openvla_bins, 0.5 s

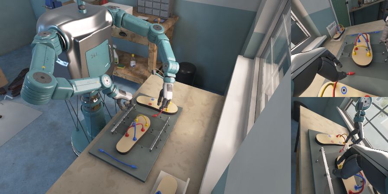R -108 59 1011, -3 76 65, 98 -12 19, 10, tips 15 29 124, 16 64 126, 6 44 74. L 81 49 1042, -36 74 57, -25 -67 70, 9, tips 15 -29 125, 15 -64 125, 6 -43 74. Base. Camera 817, 3 -76 -65

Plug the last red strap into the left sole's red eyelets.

128 128 128 128 128 128 26 128 128 128 128 128 128 128 128 128 128 144 135 124 170 140 24 128 128 128 128 128 128 128 128 128 128 128 128
